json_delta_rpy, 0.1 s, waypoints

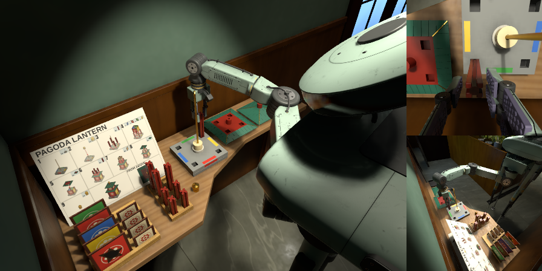R 793 -223 162, 0 -1 -100, 13 99 -1, 35. Base. Camera 56 422 889, 56 -50 -66, -69 -73 -4

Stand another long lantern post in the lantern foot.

{"arm": {"position": {"x": 0.1, "y": 0.8, "z": 32.3}, "rotation": {"roll": 0.6, "pitch": 0.3, "yaw": -0.1}}, "base": {"forward": 0.1, "left": 0.1, "turn_left": 0.0}}
